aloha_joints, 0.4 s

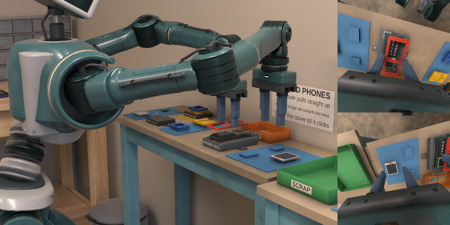R joints 108 52 -96 90 -78 99 -151, 490 -294 113, -1 1 -100, -15 99 1, 46. L joints 109 -8 -105 64 115 -83 77, 470 -102 67, 0 0 -100, -16 99 0, 49. Torso joints 285. Base. Camera -262 -1448 440, 37 90 -22, 92 -38 -2
[1.901, -0.135, -1.840, 1.119, 2.006, -1.447, 1.339, 0.44, 1.889, 0.912, -1.672, 1.569, -1.367, 1.723, -2.632, 0.42, 0.285, 0.000, 0.000, 0.000]

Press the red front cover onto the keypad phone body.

[1.877, -0.172, -1.845, 1.072, 1.992, -1.438, 1.333, 0.38, 1.886, 0.930, -1.672, 1.541, -1.382, 1.731, -2.680, 0.42, 0.285, 0.000, 0.000, 0.000]
